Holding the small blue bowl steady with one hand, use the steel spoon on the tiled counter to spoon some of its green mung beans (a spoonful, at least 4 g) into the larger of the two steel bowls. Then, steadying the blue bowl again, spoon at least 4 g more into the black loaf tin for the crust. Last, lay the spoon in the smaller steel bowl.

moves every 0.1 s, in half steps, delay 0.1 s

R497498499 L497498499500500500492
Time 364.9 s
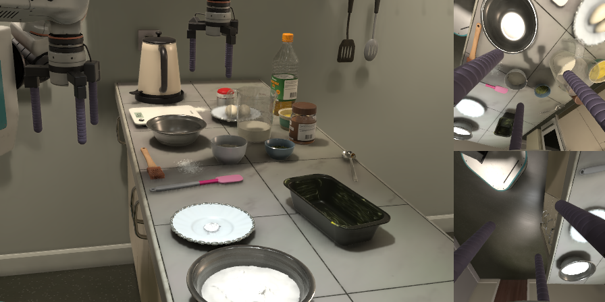C522 R427597507500600500549500587116e358526438 L498592627500600500549500587116e416501578

L510502494500498500500
L531510486500492500500
L557516475500486500500
L578518467500482500500e561538496
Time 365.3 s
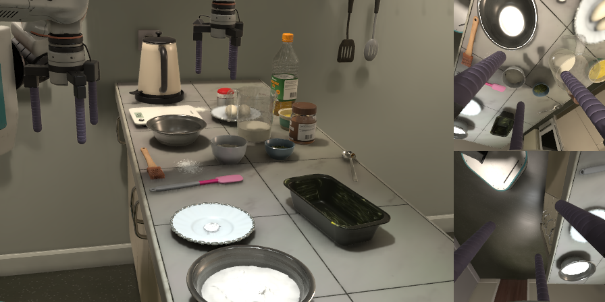C522 R427597507500600500549500587116e358526438 L503594625500600500545500589108e419503579

L589518461500480500500e568544497
L592516459499480498500e569548503
L593516461501480497500
L591518462501480497500
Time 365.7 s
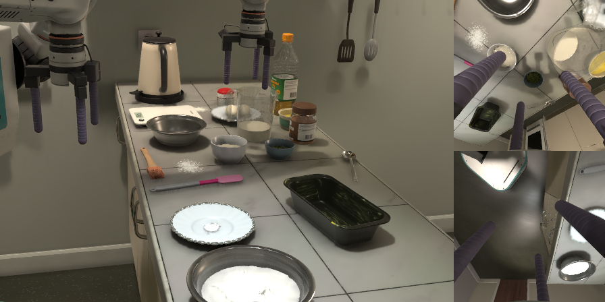C522 R427597507500600500549500587116e358526437 L526599615499600500530500595108e436514579

L583532464499480498500
L570554470499484498500
L549576478499488498500e551564495
L527590486e539558488
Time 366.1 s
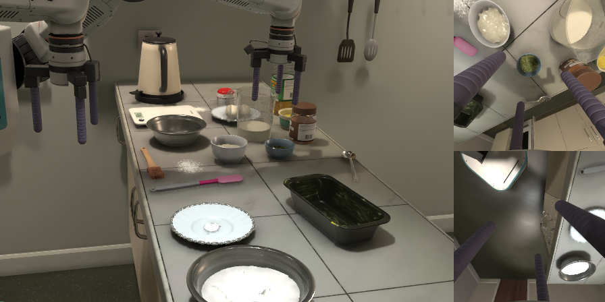C522 R427597507500600500549500587116e358525437 L541610609499600500518500598108e449527581

L510584494501498497500
L502568496501498497500
R496498500 L499542498
hold
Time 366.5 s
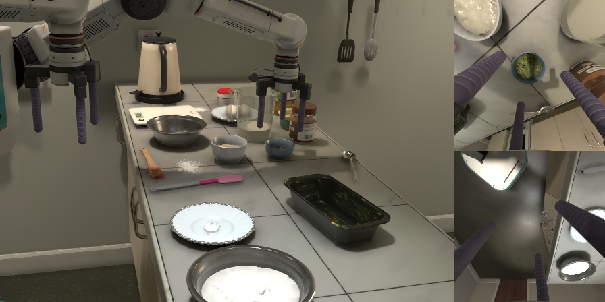C522 R427597507500600500549500587116e358525437 L543625608499600500516500599108e453533580

L497500499
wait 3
L497496499
L495494499
hold
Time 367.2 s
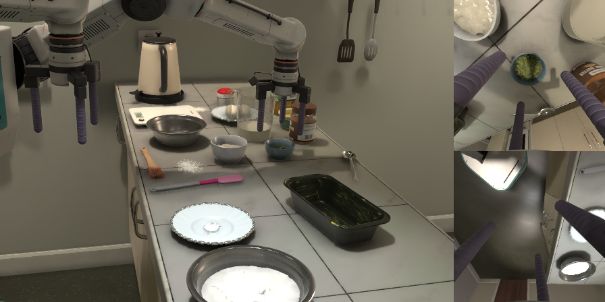C522 R427597507500600500549500587116e358525438 L543626608500600500516500599108e453534580

hold
hold
L501520497
L502544496
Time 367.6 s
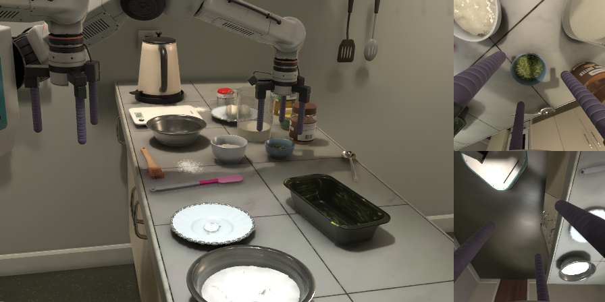C522 R427597507500600500549500587116e358525438 L543626608500600500517500599108e453534579

L501556497e519536493
L501556497e516536493
L499552498499500498500e515534494
L497542499e512528497
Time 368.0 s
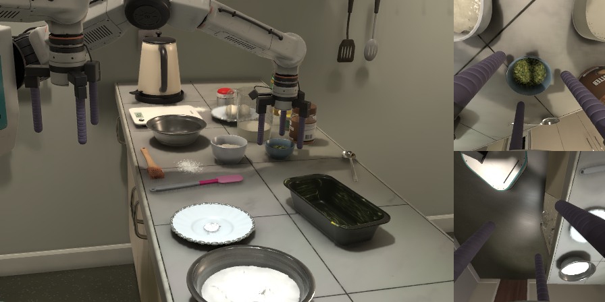C522 R427598507500600500549500587116e358526438 L544638607500600500517500599108e456540579

L497522499
L496506500
hold
L497496499500500500475
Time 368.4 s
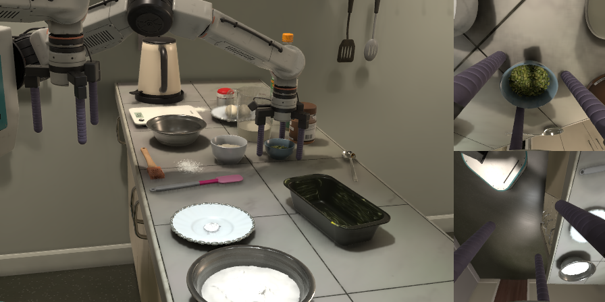C522 R427597507500600500549500587116e358526438 L544644607500600500517500599108e457543578

hold
hold
hold
hold
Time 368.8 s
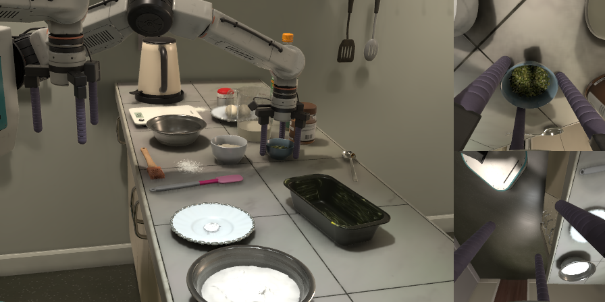C522 R427597507500600500549500587116e358526438 L544644607500600500517500599085e457543578

hold
hold
hold
hold
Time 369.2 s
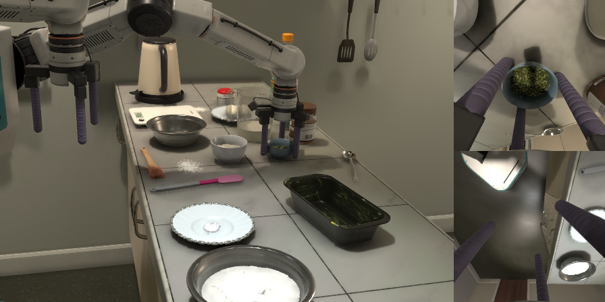C522 R427597507500600500549500587116e358526438 L544644607500600500517500599085e457543578

hold
L496472498500498500496
L496450493
L493446469502492499500
L491458442502484499500
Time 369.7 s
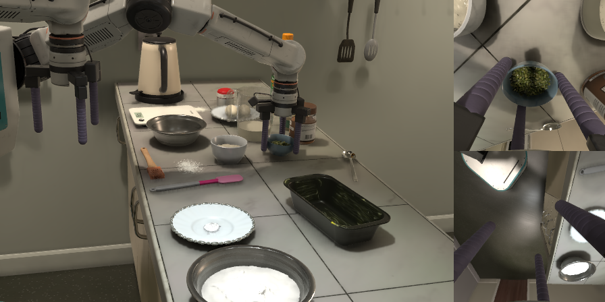C522 R427597507500600500549500587116e358526438 L544639607500600499516501599084e456540578

L490478417500478500500
L490494408500476500500e487512452
L490502406500476500500e485518448
L489502404500474500500e486518453
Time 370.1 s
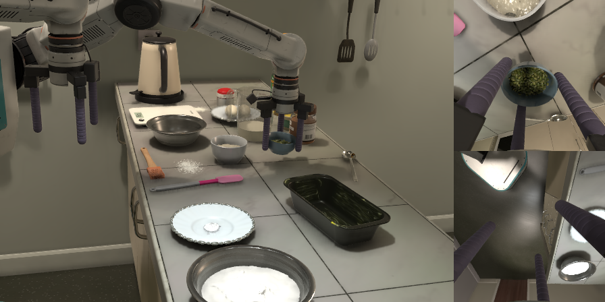C522 R427597507500600500549500587116e358526438 L542634588500600500498500600084e450539567

L488502405500474500500e486518457
L487500408499474498500e485516460
L488502409497474499500e488520465
L489508416498476501500
